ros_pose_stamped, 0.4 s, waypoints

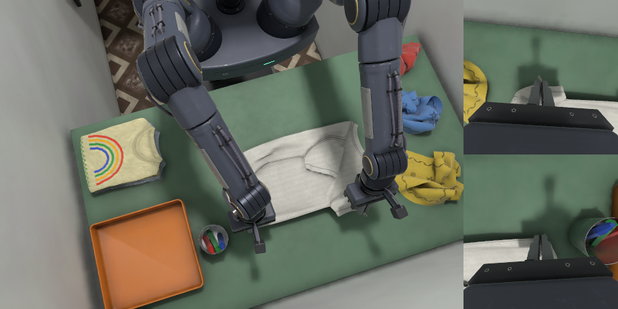R 629 -135 41, 24 0 -97, 1 -100 0, 4. L 666 154 82, 36 0 -93, 1 -100 1, 4. Base. Camera 653 -196 984, -24 7 -97, 29 96 0
right_pose: {position: {x: 0.6288, y: -0.1353, z: 0.0410}, orientation: {x: 0.993, y: 0.004, z: 0.120, w: 0.000}}
right_gripper: {position: 0.0040}
left_pose: {position: {x: 0.6660, y: 0.1540, z: 0.0819}, orientation: {x: 0.983, y: 0.005, z: 0.185, w: 0.002}}
left_gripper: {position: 0.0040}
base: {forward: 0.0000, left: 0.0000, turn_left: 0.000}

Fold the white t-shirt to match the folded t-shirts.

right_pose: {position: {x: 0.6125, y: -0.1359, z: 0.0522}, orientation: {x: 0.981, y: 0.004, z: 0.196, w: 0.001}}
right_gripper: {position: 0.0043}
left_pose: {position: {x: 0.6239, y: 0.1536, z: 0.1063}, orientation: {x: 0.970, y: 0.004, z: 0.245, w: 0.000}}
left_gripper: {position: 0.0041}
base: {forward: 0.0002, left: -0.0002, turn_left: 0.000}
